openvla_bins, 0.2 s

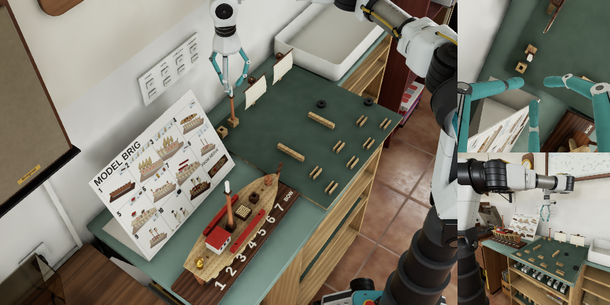R 4 -208 1568, 6 64 76, 78 45 -44, 34, tips 0 -23 199, 20 12 200, -20 12 200. Base. Camera 2112, -6 -64 -76

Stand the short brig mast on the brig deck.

129 120 143 129 128 130 49 128 128 128 128 128 128 128 128 128 128 128 128
